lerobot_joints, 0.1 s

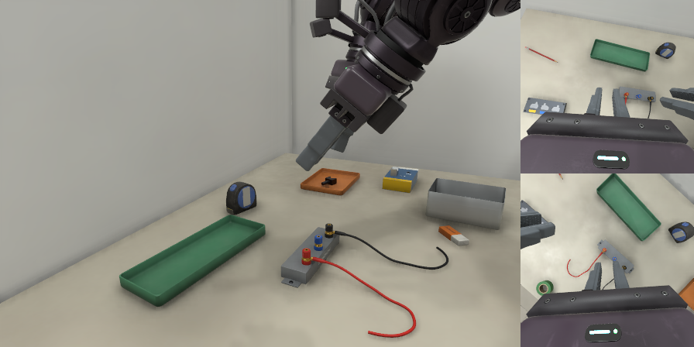R joints 34 35 -60 105 -62 -46 82, 433 -45 223, 28 25 -93, 70 -71 2, 20. L joints 52 41 -95 117 -39 -72 133, 420 86 235, 61 2 -79, 4 -100 1, 19. Torso joints 930. Base. Camera 261 497 358, 47 -83 -31, -88 -48 -3
{"right_j1.pos": 34.1, "right_j2.pos": 35.4, "right_j3.pos": -60.4, "right_j4.pos": 105.3, "right_j5.pos": -62.1, "right_j6.pos": -46.0, "right_j7.pos": 82.4, "right_grip.pos": 19, "left_j1.pos": 51.7, "left_j2.pos": 41.1, "left_j3.pos": -94.9, "left_j4.pos": 117.0, "left_j5.pos": -38.6, "left_j6.pos": -72.3, "left_j7.pos": 133.1, "left_grip.pos": 17, "t1.pos": 930.3, "forward.pos": 0.0, "left.pos": 0.0, "turn_left.pos": 0.0}

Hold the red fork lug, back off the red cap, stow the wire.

{"right_j1.pos": 42.5, "right_j2.pos": 26.1, "right_j3.pos": -60.7, "right_j4.pos": 95.4, "right_j5.pos": -79.4, "right_j6.pos": -43.1, "right_j7.pos": 94.6, "right_grip.pos": 19, "left_j1.pos": 57.9, "left_j2.pos": 34.8, "left_j3.pos": -104.9, "left_j4.pos": 115.4, "left_j5.pos": -31.0, "left_j6.pos": -76.9, "left_j7.pos": 133.4, "left_grip.pos": 17, "t1.pos": 930.8, "forward.pos": 0.1, "left.pos": 0.0, "turn_left.pos": 0.0}
